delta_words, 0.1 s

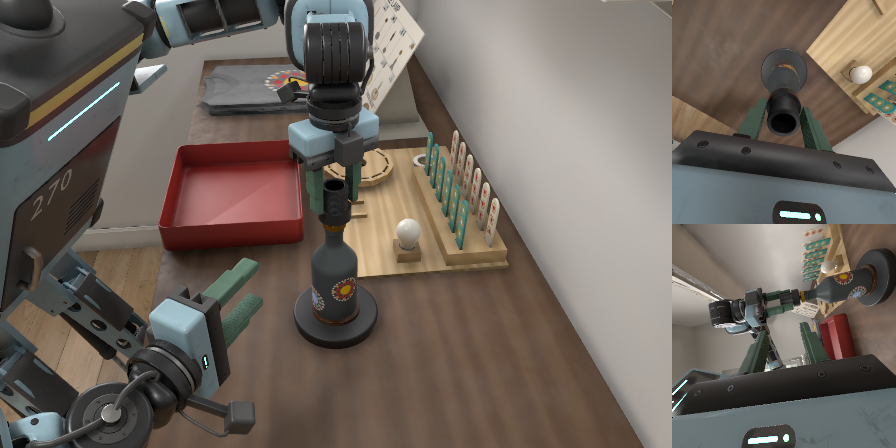R -101 441 461, 47 1 88, 0 100 -1, 44. L -5 453 654, -1 100 0, 84 0 54, 47. Base. Camera 695, 0 61 79, 100 1 0

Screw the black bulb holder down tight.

R right 0 L right 1 up 1 near 1 ccw 25
